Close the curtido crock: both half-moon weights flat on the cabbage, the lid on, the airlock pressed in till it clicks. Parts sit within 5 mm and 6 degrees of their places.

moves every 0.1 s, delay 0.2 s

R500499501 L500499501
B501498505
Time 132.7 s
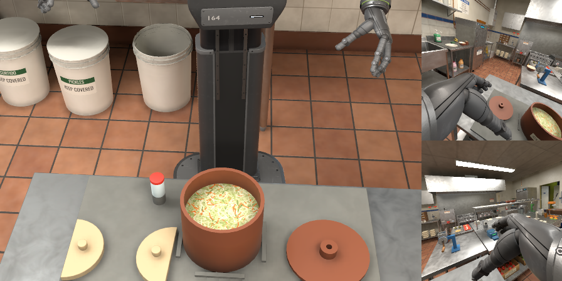C545 R428659499531555423425464444081t513490603i518589604m503590605r489590602l476588586e388672602 L573697503437561452438497578081t513510603i518411604m503411605r489410602l476412586e639697590

B504493517
R499500501 B507487532
B511481547
B514477558
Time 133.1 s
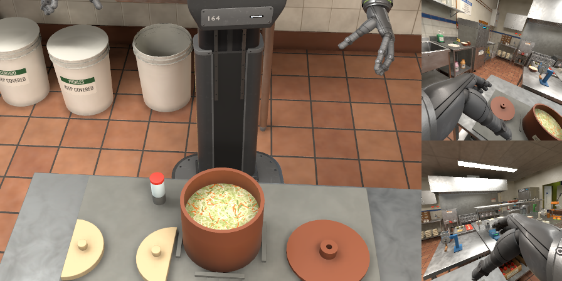C545 R432659494535555424428464441081t513490603i518589604m503590605r489590602l476588586e386672594 L577697505439561449434497575081t513510603i518411604m503411605r489410602l476412586e638697594

B515474565
B516473568
L500500502 B516474567
B515476561
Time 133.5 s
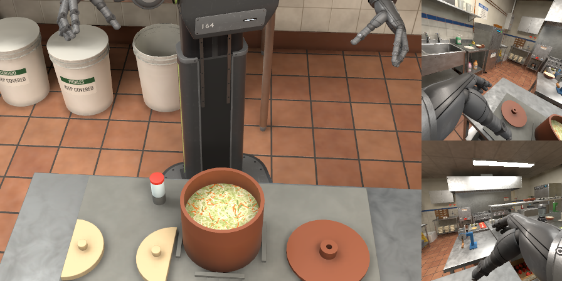C545 R446660473549555432440464428081t513490603i518589604m503590605r489590602l476588586e383672563 L586697512450561439421497561081t513510603i518411604m503411605r489410602l476412586e630697612

B512480551
B509485538
B505491523
hold
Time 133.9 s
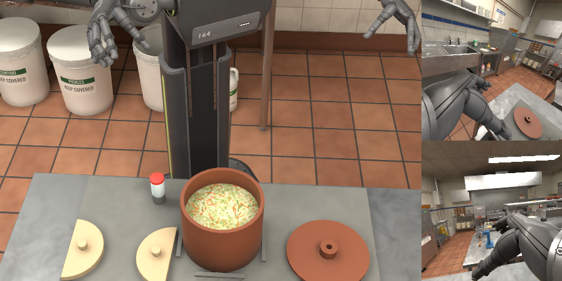C545 R462660459559555441452464420081t513490603i518589604m503590605r489590602l476588586e386672538 L594697519460561432413497548081t513510603i518411604m503411605r489410602l476412586e622697625

hold
hold
hold
hold
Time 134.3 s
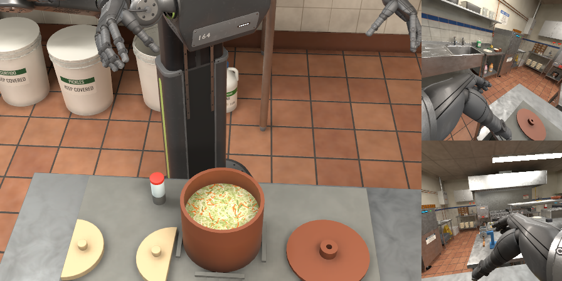C545 R464659459559555442454464419081t513490603i518589604m503590605r489590602l476588586e386672536 L595697521461561431412497547081t513510603i518411604m503411605r489410602l476412586e621697626

hold
hold
hold
hold
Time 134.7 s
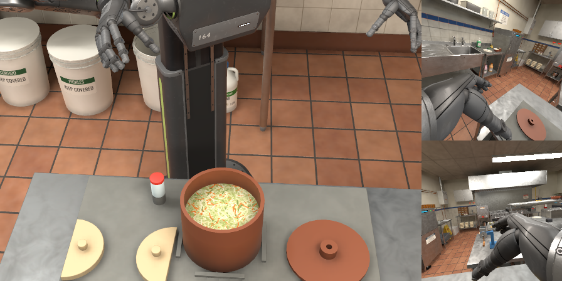C545 R464660458559555442454464419081t513490603i518589604m503590605r489590602l476588586e386672536 L595697520461561431412497547081t513510603i518411604m503411605r489410602l476412586e621697626

hold
hold
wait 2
Ri501500500r500487501l500496502
Ri502500500m501500500r500463494l502476506
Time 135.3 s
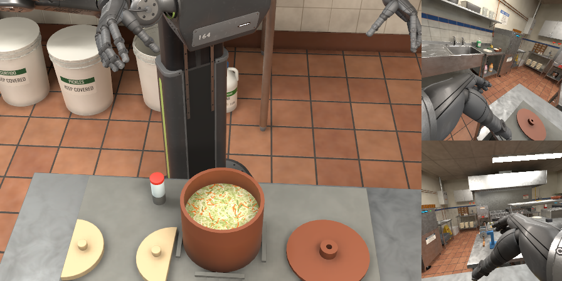C545 R464660458559555442454464419081t513490603i518589604m503590605r489590602l476588586e386672536 L595697520461561431412497547081t513510603i518411604m503411605r489410602l476412586e621697626

Rm502500500r502448471l505451493
Rr502461456l506451469
Rr502485465l504474462
Rr501497485l501495473
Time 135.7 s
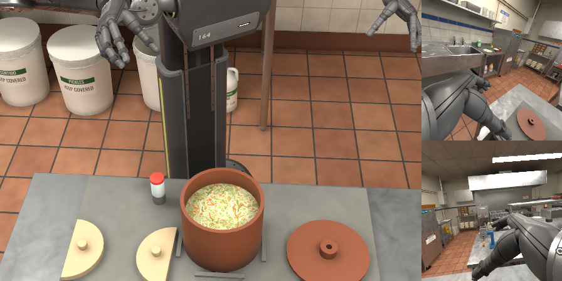C545 R464659458559555442454464419081t513490603i520589604m505590605r491536575l481538578e386672536 L595697520461561431412497547081t513510603i518411604m503411605r489410602l476412586e621697626

Rr500500497
Rr500500496l500500496
R501501501501499498500r500500496
R507504502505496492500r500500498
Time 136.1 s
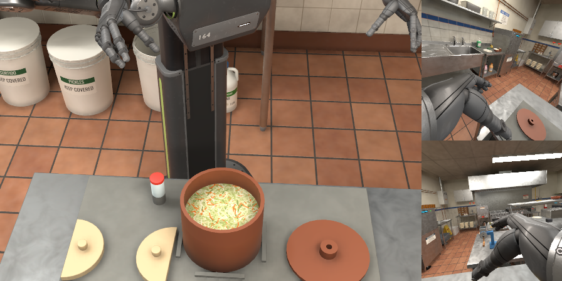C545 R464659458559555442454464419081t513489603i520589604m505590605r492534558l482533551e386672536 L595697520461561431412497547081t513510603i518411604m503411605r489410602l476412586e621697626

R515510503511492481500r500500499
R525515504518487467500e498517490
R533516507527484452500
R537513510537481438500
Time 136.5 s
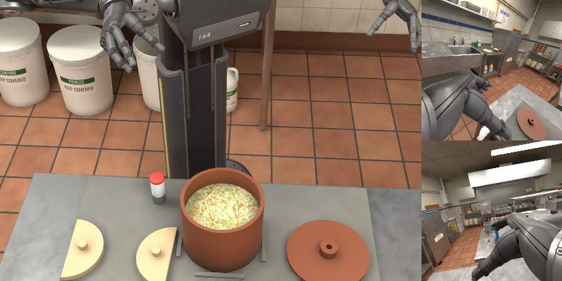C545 R469662459573549452455481413081t513489603i520589604m505590605r492534556l482533550e386675534 L595697520461561431412497547081t513510603i518411604m503411605r489410602l476412586e621697626

R535505511548480424500
R526494508560480412500
R508484499571480402500
R484479484581481394500
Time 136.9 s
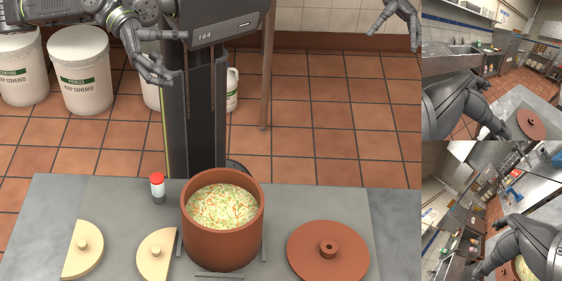C545 R482663463598492482489552415081t513489603i520589604m505590605r492534556l482533550e385687528 L595697520461561431412497547081t513510603i518411604m503411605r489410602l476412586e621697626

R456486465588482387500
R430505445593483382500
R410536431594484377500
R398572426592487374500
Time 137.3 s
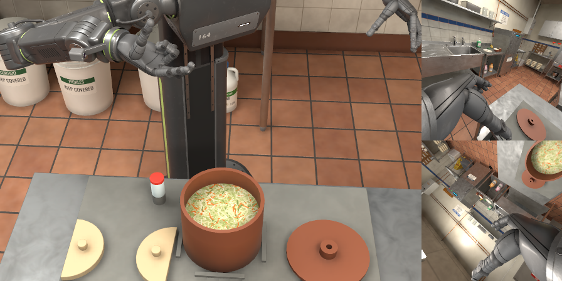C545 R470656453539424448585552488081t513489603i520589604m505590605r492534556l482533550e386709525 L595697520461561431412497547081t513510603i518411604m503411605r489410602l476412586e621697626

R397610432587493374500
R405642448581501377500e512563527
R421661471574509383500e512556532
R440667496568517392500e512548534
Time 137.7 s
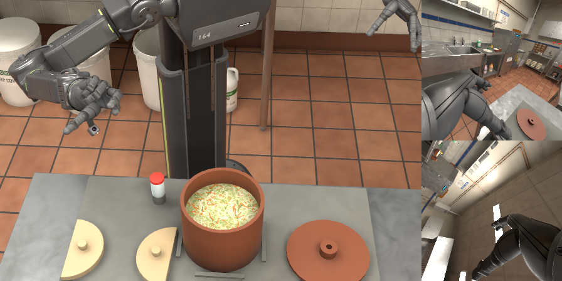C545 R436688428484505401564425486081t513489603i520589604m505590605r492534556l482533550e389731532 L595697520461561431412497547081t513510603i518411604m503411605r489410602l476412586e621697626

R459659517561523405500e513542533
R476642532554526420500e513535530
R490618539546525435500e512528526
R498592539538522450500e510521521
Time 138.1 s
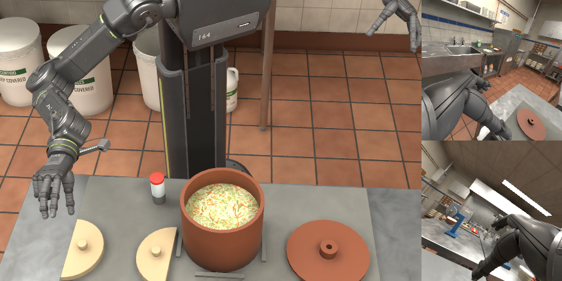C545 R420742430517573434463442427081t513489603i520589604m505590605r492534556l482533550e393746543 L595697520461561431412497547081t513510603i518411604m503411605r489410602l476412586e621697626

R502565533529516465500e507514515
R502539522519510479500e504507509
R501519512e502503504
Re500500501
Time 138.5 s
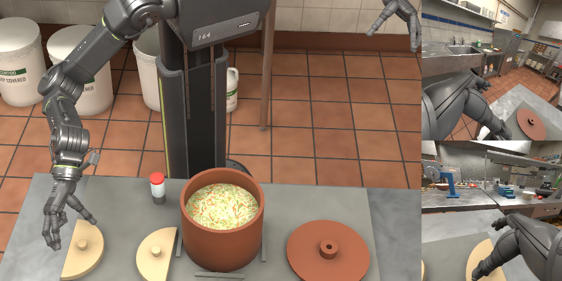C545 R421768441543578455432495427081t513489603i520589604m505590605r492534556l482533550e396752549 L595697520461561431412497547081t513510603i518411604m503411605r489410602l476412586e621697626

hold
hold
R500499501
hold
hold
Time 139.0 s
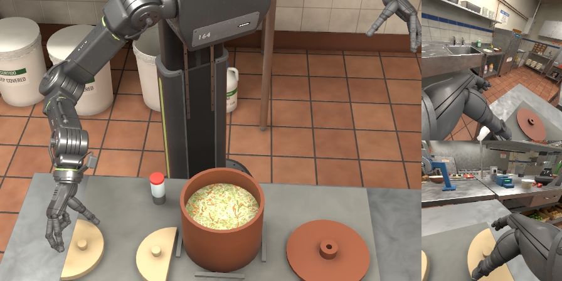C545 R421770443544579457431500428081t513489603i520589604m505590605r492534556l482533550e396752550 L595697520461561431412497547081t513510603i518411604m503411605r489410602l476412586e621697626

R500498502
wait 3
R500505501500501500500t500501500i500497501m500499500
R501512501t500505501i500492501m500495500
R501517500
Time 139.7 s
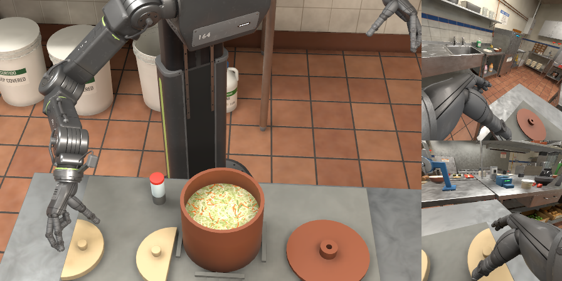C545 R421769443544579457431500428081t513490603i520589604m505590605r492534556l482533550e396753550 L595697520461561431412497547081t513510603i518411604m503411605r489410602l476412586e621697626

R501519500t500508501i500495500m500495500
R500517501i500496500m500495500
R500513501t500505500i500495500m500495500
Rt500504500i500495500m500495500
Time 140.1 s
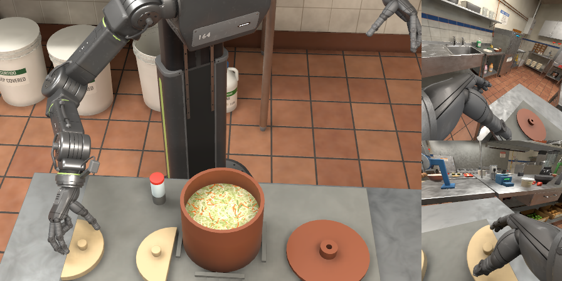C545 R421775443544579457430500428072t513497605i520580605m505584605r492534556l482533550e398755551 L595697520461561431412497547081t513510603i518411604m503411605r489410602l476412586e621697626

R500503501t500504500i500495500m500495500
Rt500505500i500495500m500495500
Rt500505500i500495500m500495500
R500500501500500499500t500504500i500495500m499495500
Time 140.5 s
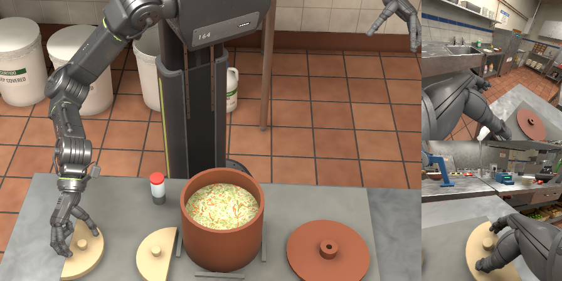C545 R421777443544579457430500428061t513502605i520574605m506579605r492534556l482533550e399756551 L595697520461561431412497547081t513510603i518411604m503411605r489410602l476412586e621697626

Rt500504500i500495500m499495500
Rt500504500i500495500m499495500
Rt500504500i500495500m500495500
Rt500504500i500495500m500495500
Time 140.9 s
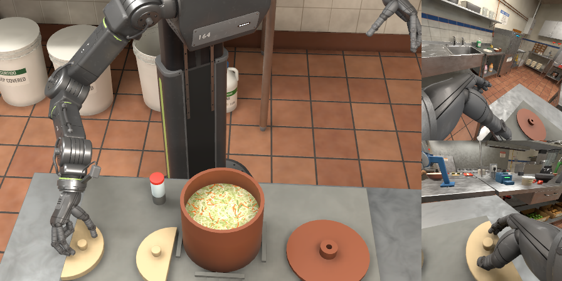C545 R421777443544578457430500428051t513508605i520567605m506574605r492534556l482533550e399756551 L595697520461561431412497547081t513510603i518411604m503411605r489410602l476412586e621697626

Rt500504500i500495500m500495500
Rt500504500i500495500m499495500
Rt500504500i500495500m499495500
Rt500504500i500495500m499495500
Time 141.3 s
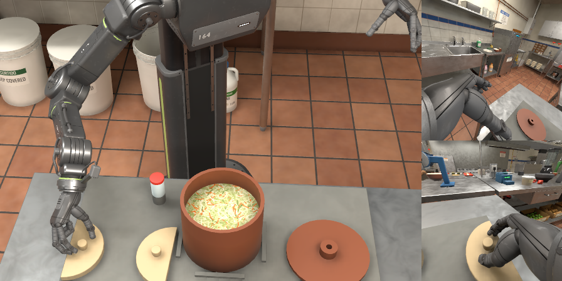C545 R421778443544578457430500428040t513512605i520561605m506570605r492534556l482533550e399756551 L595697520461561431412497547081t513510603i518411604m503411605r489410602l476412586e621697626

Rt500504500i500495500m500495500
Rt500504500i500495500m500495500
Rt500505500i500495500m500495500
Rt500505500i500499500m499496501
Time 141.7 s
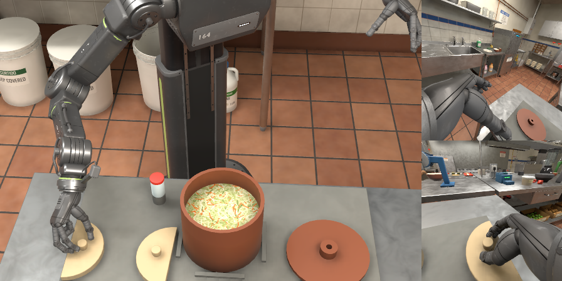C545 R421778443544578457430500428030t513517605i520555606m506565605r492534556l482533550e399756551 L595697520461561431412497547081t513510603i518411604m503411605r489410602l476412586e621697626

Rt500505500m499496501
R500497501t500505500i500500499m499495500
R500493501t500505500m500494500
R500486501t499500500m500494500
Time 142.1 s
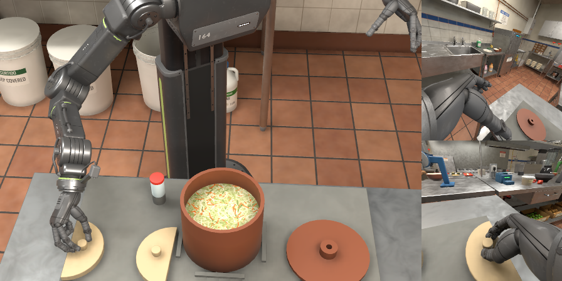C545 R421777443544578457430500428022t513523605i520555606m506561606r492534556l482533550e399756551 L595697520461561431412497547081t513510603i518411604m503411605r489410602l476412586e621697626

R500480501t500499500m500495500
R499479501i500501500m500494499
R500481501i500501500m500494499
R500488501m500495500
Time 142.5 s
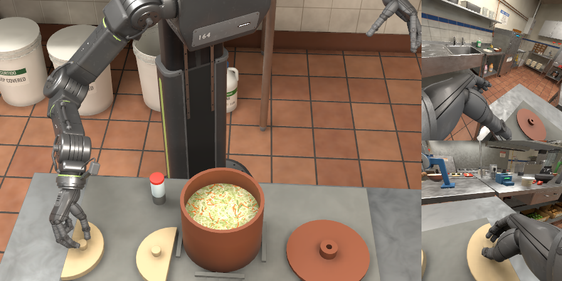C545 R421773443544579457430500428018t512523605i520554605m505553606r492534556l482533550e397754550 L595697520461561431412497547081t513510603i518411604m503411605r489410602l476412586e621697626

Rm500496500
Rm500495500
Rm500495500
Rt500502499m500497500
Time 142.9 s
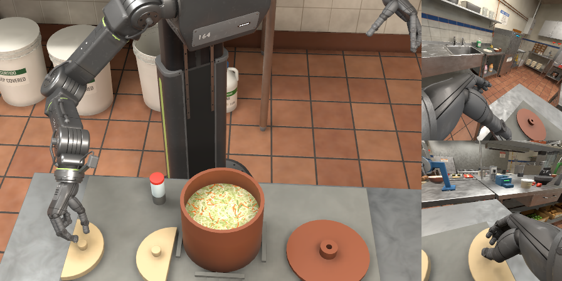C545 R421769443545579457430500428015t513523605i520555605m505547605r492534556l482533550e397753550 L595697520461561431412497547081t513510603i518411604m503411605r489410602l476412586e621697626

Rt501511497i500496499m500498498r500500499l500500499
Rt500504500i500498500m500498500r500499500l501500500
Rt500503501i500497501r500499500
Rt499501501i500497501r500500501
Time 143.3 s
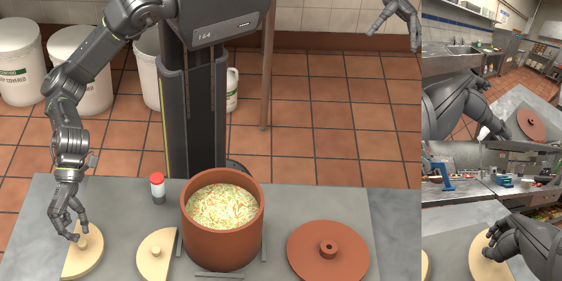C545 R421769443545578457430500428006t513529603i520553605m505542604r492534555l482533550e397753550 L595697520461561431412497547081t513510603i518411604m503411605r489410602l476412586e621697626

Rt500504500i500495500r500501500
Rt500505500i500494500
Rt500495500i500503500m500512500
Rt500488500i500510500m500517500
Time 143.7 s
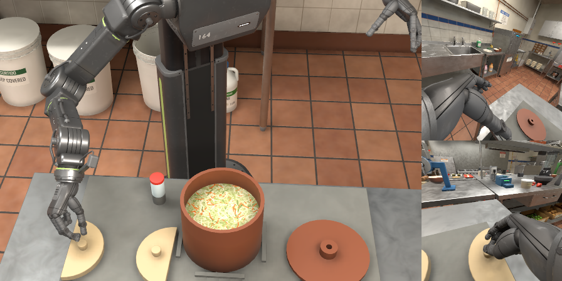C545 R421769443545578457430500428001t513531604i520549606m505541605r492534556l483533550e397753550 L595697520461561431412497547081t513510603i518411604m503411605r489410602l476412586e621697626

Rt500483500i500516500m500519500
Rt500487500m500513500
hold
Rm500503500
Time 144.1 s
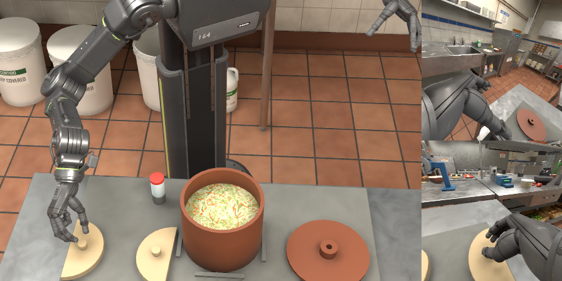C545 R421769443545578457430500428029t513519605i520560606m505560605r492534556l483533550e397753550 L595697520461561431412497547081t513510603i518411604m503411605r489410602l476412586e621697626

hold
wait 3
R499502501e498498500
R499508500
R499514500t500506500i500493500m500495500
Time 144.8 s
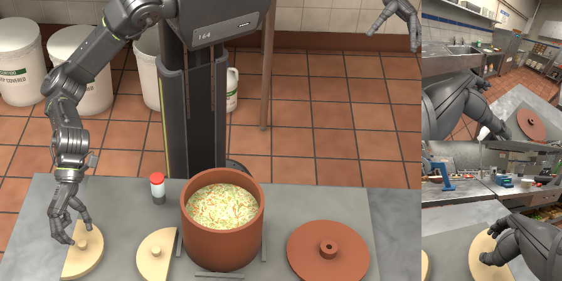C545 R421770443545578457430500428038t513514605i520564606m506564605r492534556l483533550e397753550 L595697520461561431412497547081t513510603i518411604m503411605r489410602l476412586e621697626

R500518500
R500518501499500501500t500506500i500493500m500495500
R500515501t500505500i500493500m500495500
R500510501t500505500i500493500m500495500
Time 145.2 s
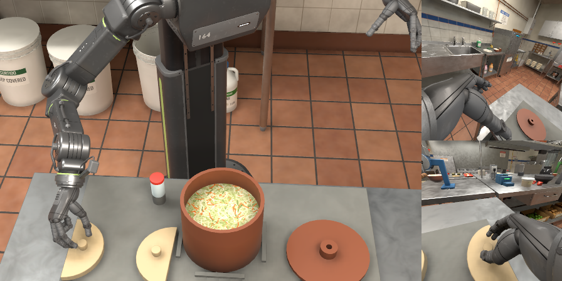C545 R421775442544578457430500428026t513520605i520557606m506560605r492534556l483533550e398755550 L595697520461561431412497547081t513510603i518411604m503411605r489410602l476412586e621697626

R500505501500500500500t500505500i500493499m500495500
Rt500500499i500498499m500495500
Rt500499500m500495500
Rt500505499i499496499m500499499
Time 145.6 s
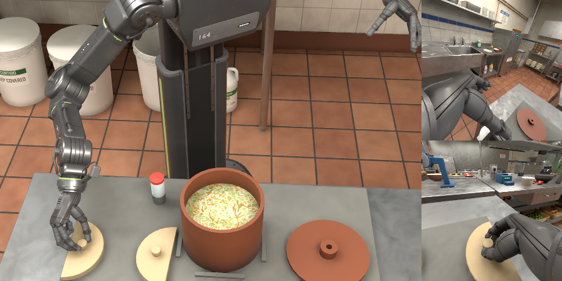C545 R421777442544578456430500428018t513522605i521553606m506554606r492534556l483533550e399756551 L595697520461561431412497547081t513510603i518411604m503411605r489410602l476412586e621697626

Rt501514497i498492498m499496498r500500498l500500498
Rt502521493i498488496m499492496
Rt502523492i498487496m499490496r500500497l500500498
R499498501l501500498
R499495501i497487495r500500498
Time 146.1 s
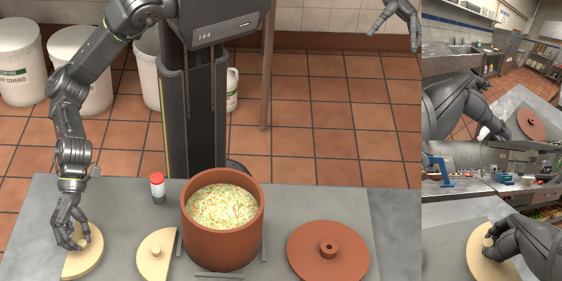C545 R421777442544579457430500428015t513525604i521551606m505553605r492534553l482533548e399756551 L595697520461561431412497547081t513510603i518411604m503411605r489410602l476412586e621697626

R499489501r500500498l501500498
R499481501t501518494i497489496m500493497r500500498l500500498
R500477501t503521493i498489496m500492497r500500498l500500498
R500477502t504522492i498488496m500491496r500500498l500500498
R500482502r500500498
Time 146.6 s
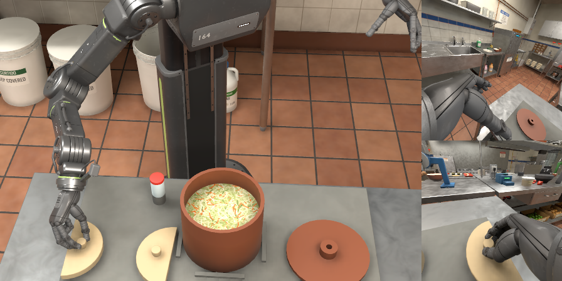C545 R421774442544579457430500428015t511525604i520551606m505553605r492534551l483533546e398754550 L595697520461561431412497547081t513510603i518411604m503411605r489410602l476412586e621697626

Rl500501499
R500494501
Rr499501499
hold
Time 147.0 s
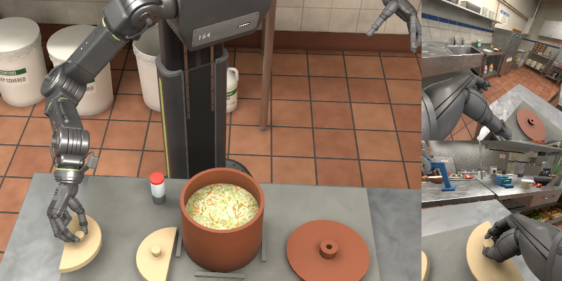C545 R421769443544579457430500428014t511525604i521551606m505553605r492534549l482533544e397753549 L595697520461561431412497547081t513510603i518411604m503411605r489410602l476412586e621697626

hold
R500489502e496494497
R501479502r500501499l500501499e493491495
R506463503e491487489
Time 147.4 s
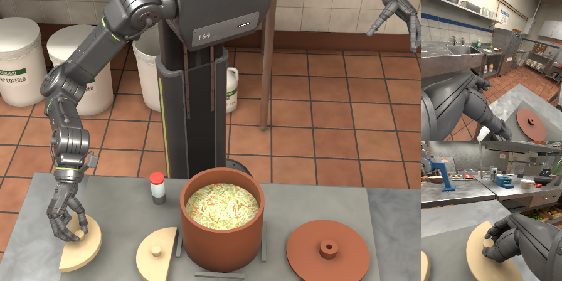C545 R421769442544579457430500428014t511525604i521551606m505553605r491534548l482534544e397753549 L595697520461561431412497547081t513510603i518411604m503411605r489410602l476412586e621697626

R512451504500497500500e491484484
R522443505500490500500e489478480
R531442506500481500500e482466480
R540448508500473500500e479458480
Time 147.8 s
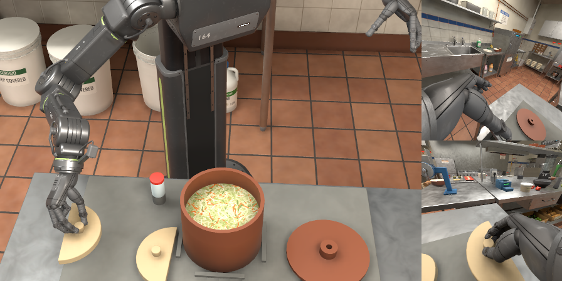C545 R423757443545579457431500427014t511525604i521551606m505553605r491535547l482535543e393748545 L595697520461561431412497547081t513510603i518411604m503411605r489410602l476412586e621697626

R546456509501467500500e482458479
R552464510501464500500t505522492i497487495r500501500e489463477
R556470510501463500500e494465474
R559476510500463500500e499468471
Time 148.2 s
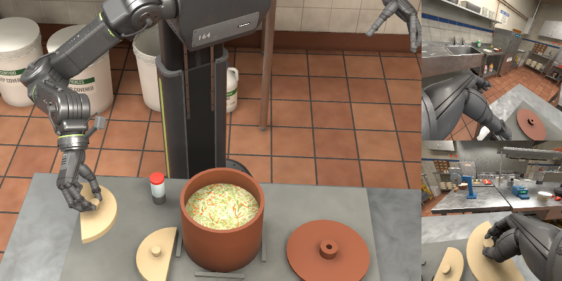C545 R437741445555579473456500410014t511525604i521551606m505553605r491535547l482535543e388735538 L595697520461561431412497547081t513510603i518411604m503411605r489410602l476412586e621697626

R560481510500463500500e502466469
R561485510500463500500e506464466
R560488510500463499500e514473463
R559492510500464499500
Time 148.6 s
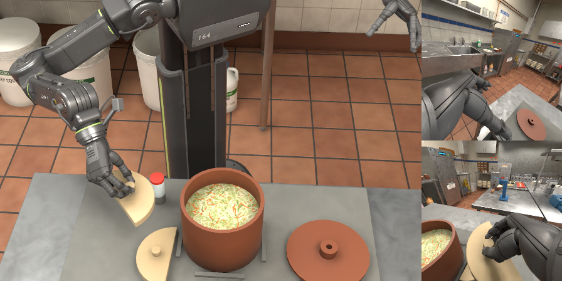C545 R457735449560580499496501400015t512525605i520551606m505553605r492536547l482535543e388724528 L595697520461561431412497547081t513510603i518411604m503411605r489410602l476412586e621697626

R560494510500464499500
R563496510500463500500e552523455
R565497511500464500500e553514456
R561499511499470500500e546503463
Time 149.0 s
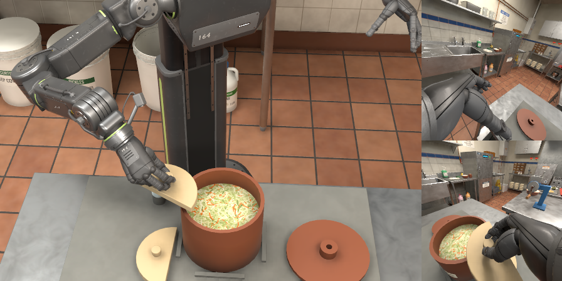C545 R476733453555580524537502407015t512525605i520551606m505553605r492536547l482535543e399726515 L595697520461561431412497547081t513510603i518411604m503411605r489410602l476412586e621697626

R553501511499478500500e536495471
R539504509499486500500e523494482
R526507507e514496489
R514506504
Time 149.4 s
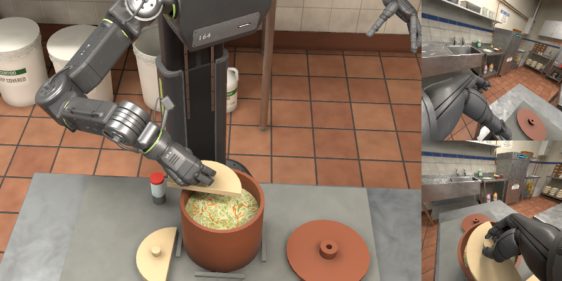C545 R496734456544580540565503424015t512525605i520551606m505553605r492536547l482535543e411726504 L595697520461561431412497547081t513510603i518411604m503411605r489410602l476412586e621697626

hold
hold
hold
hold
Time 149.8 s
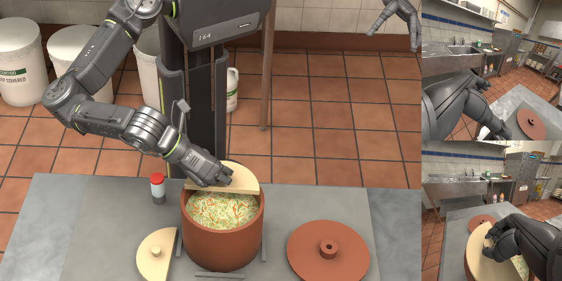C545 R501736457543580542568502427015t512525605i520551606m505553605r492536547l482535543e413725503 L595697520461561431412497547081t513510603i518411604m503411605r489410602l476412586e621697626

R499503501500498498500
R498509500499495498500
R498514500
R499517501
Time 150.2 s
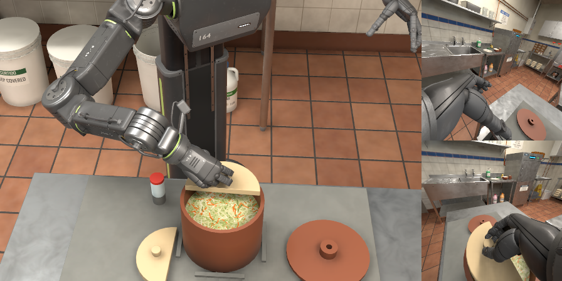C545 R501737457543580542569501428015t512525605i520551606m505553605r492536547l482535543e413726503 L595697520461561431412497547081t513510603i518411604m503411605r489410602l476412586e621697626

R499519502
R500522503
R500522503
R500522502t503517494i498490496m500493497
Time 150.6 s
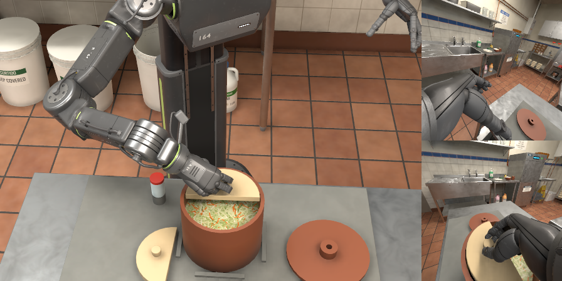C545 R500744457542580543571500430015t512525605i520551606m505553605r492536547l482535543e413729504 L595697520461561431412497547081t513510603i518411604m503411605r489410602l476412586e621697626

R499518501t501506499i499497499m500498499
R499514501t500499500i500501500m500501500
Rt500499500i500501500m500501500
R500503502t500499500i500502500m500502500
